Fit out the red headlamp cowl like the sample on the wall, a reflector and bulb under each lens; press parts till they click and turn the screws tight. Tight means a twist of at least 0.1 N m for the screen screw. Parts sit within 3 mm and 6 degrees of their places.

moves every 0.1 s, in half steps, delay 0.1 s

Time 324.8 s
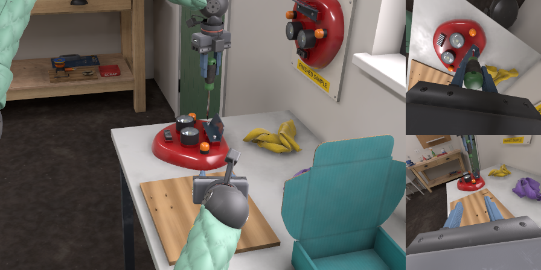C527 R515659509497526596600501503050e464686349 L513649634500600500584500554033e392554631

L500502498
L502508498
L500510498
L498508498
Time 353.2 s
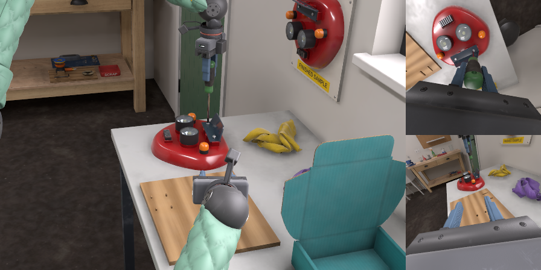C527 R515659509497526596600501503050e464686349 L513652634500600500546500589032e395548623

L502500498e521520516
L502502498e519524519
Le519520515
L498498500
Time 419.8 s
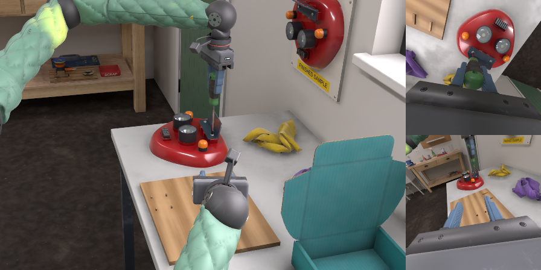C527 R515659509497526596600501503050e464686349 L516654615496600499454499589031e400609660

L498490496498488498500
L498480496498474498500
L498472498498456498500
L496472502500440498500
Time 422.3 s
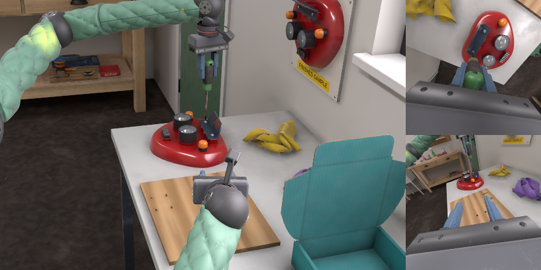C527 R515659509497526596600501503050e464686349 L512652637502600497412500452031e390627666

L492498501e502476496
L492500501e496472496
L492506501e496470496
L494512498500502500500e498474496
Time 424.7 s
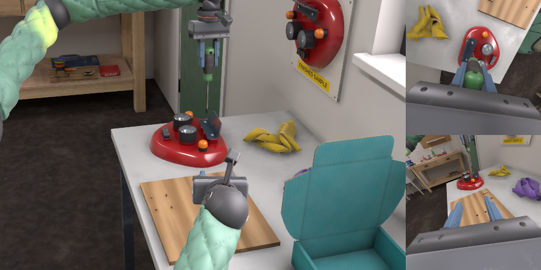C527 R515659509497526596600501503050e464686349 L512640623502599484406497465031e390612663

L497520384470510496500
L497520384470510496500
L497520386469510494500
L499520388469510494500
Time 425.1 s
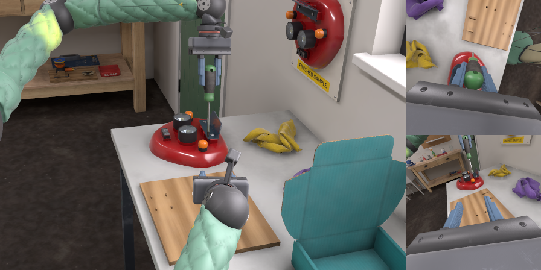C527 R515659509497526596600501503050e464686349 L512645599502593464404492474031e394614663

L499520388469510494500
L499520388469510494500
L497518388469510492500
L497518388469508492500
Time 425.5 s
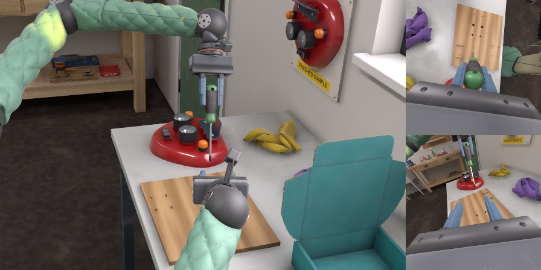C527 R515659509497526596600501503050e464686349 L513650576502583445402491483031e398614662

L500518390471508492500
L500518390471508492500
L500516392469506492500
L498516396471506492500
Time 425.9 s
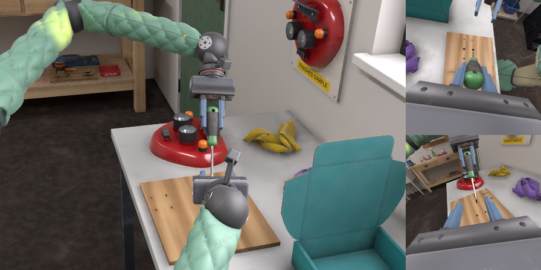C527 R515659509497526596600501503050e464686349 L513654552502570428401493491031e405611659

L499514410475504492500
L498510428479504492500
L498504452485504493500
R496498502 L498502468492502495500
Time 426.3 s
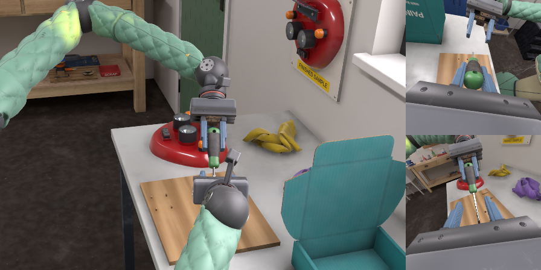C527 R515659509497526596600501503050e464686349 L514658533502556417400498496031e414610656

R495502518 L497498484
R497506536 L496498494498500498500
R498510552 L498496500
R498512556
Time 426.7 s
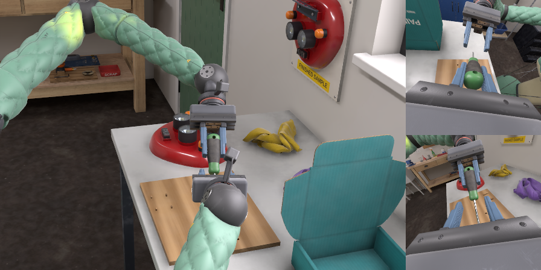C527 R515660513497526596600501503050e466686352 L514658528503552415400500497031e416611655

R495510544
R494506529
R497502512
hold
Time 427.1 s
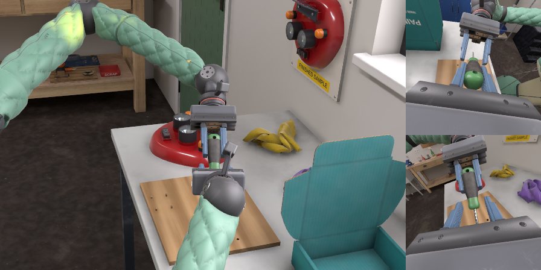C527 R515663523497526596600501503050e469686359 L514659528503552415400500497031e416611655

hold
hold
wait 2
L500496498
hold
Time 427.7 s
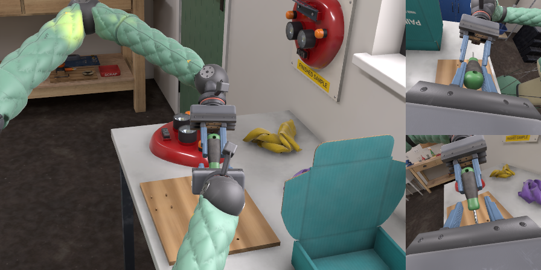C527 R515663523497526596600501503050e469686360 L514658529503552415400500497031e416611655

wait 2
R498496498500500500460
R498496498500500500460
R498496498500500500460
R496496498500500500460
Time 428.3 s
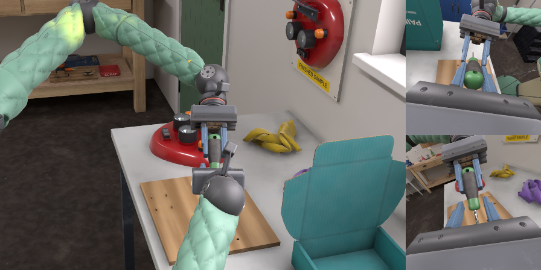C527 R515663523497526596600501503033e469686360 L514658528503552415400500497031e416611655

R496496500500500500474 L498496500
L498496500500500500500
hold
hold
L498496498500500500527
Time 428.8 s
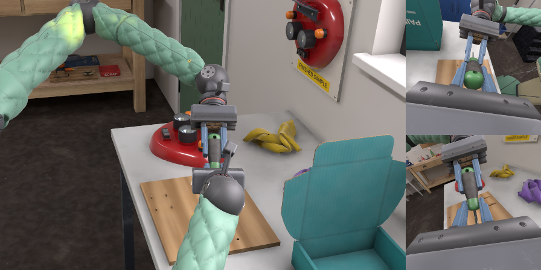C527 R515663523497526596600501503025e469686360 L514658529502552414400500497031e416611655

hold
hold
hold
hold
hold
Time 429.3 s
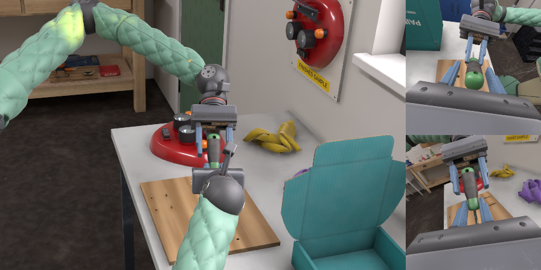C527 R514663523497527596600501503025e469686360 L514658529502552414400500497058e416611655

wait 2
L497488512
L496476530
L494464553
R496498498 L495456567
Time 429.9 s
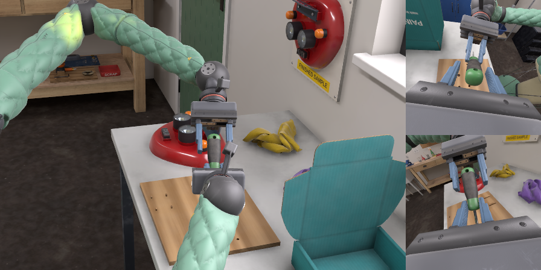C527 R515663523497526596600501503025e469686360 L514656532502552414400500497058e414612657

R486504501496498498500 L496450575
R476512504490494497500 L496448577
R461522509482490495500 L495456565
R449530512476488496500 L496466550
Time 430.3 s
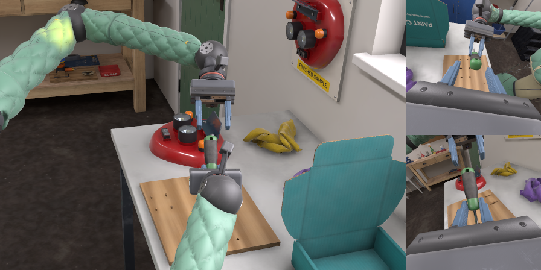C527 R512664524495530595600500505025e470685360 L514647547502552414400500497058e405620662

R441536513472486496500 L497476534
R439538513470486496500 L498482522
R439538513469486494500 L497490508
R437538513467484494500
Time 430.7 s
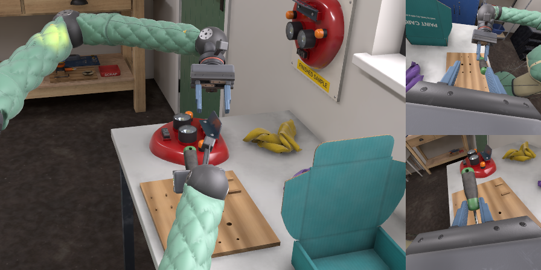C527 R501672527488548587599499514025e473676362 L514642556502552414400500497058e401625663

R441540511469484494500e523452534
R445542510472486496500 Le510498497
R460546505480492498500
R474548504488494499500
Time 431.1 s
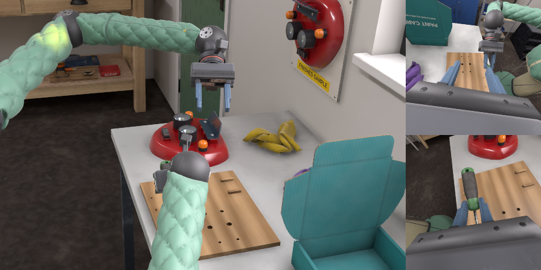C527 R488682530481567572597500526025e478666368 L513641556502552414400500497058e402625663

R488536501
R496524498
R498508498500500498500
R498500498
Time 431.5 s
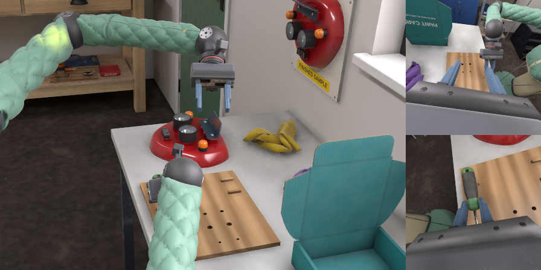C527 R485691531480571568596501528025e478667369 L514642556502552414400500497058e402626663

hold
hold
R498506498
R498518498
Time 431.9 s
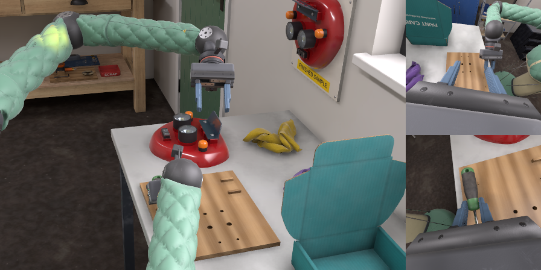C527 R485691531480571568596500528025e478667369 L513642556502552414400500497058e402626663

R500522498
R500520498
R498516498
R498512498
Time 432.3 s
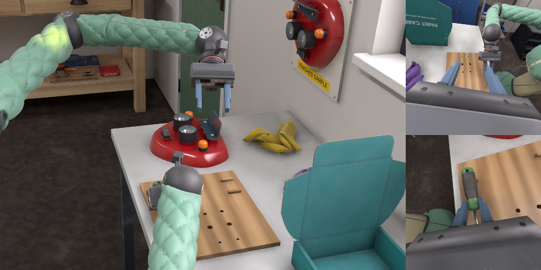C527 R485695531480571568596500528025e477670369 L514642556502552414400500497058e402626663

R498506498
hold
hold
hold
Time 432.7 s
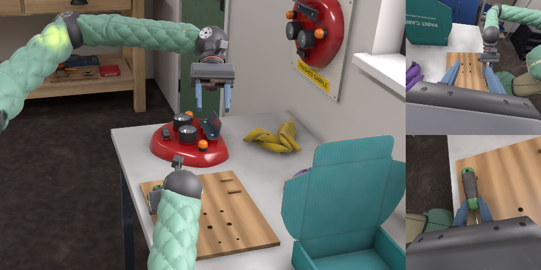C527 R485698530480571568596500528025e477671369 L514642556502552414400500497058e402626663

R498496500500500500520
hold
R498496498
hold
R498486498
